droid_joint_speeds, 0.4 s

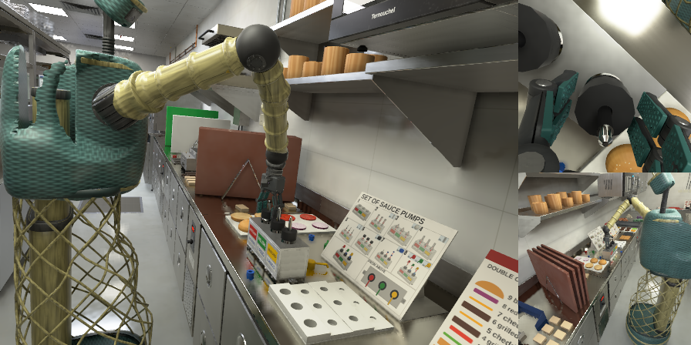R joints 130 50 22 119 -80 -50 -147, 608 -350 154, -3 1 -100, -29 96 1, 66. Torso joints 833. Base. Camera -57 -1420 544, 48 86 -19, 88 -47 11

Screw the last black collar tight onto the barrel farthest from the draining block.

[0.02, 0.02, -0.01, 0.02, -0.02, 0.02, 0.00, 0.41, 0.000, 0.000, 0.000, 0.000]
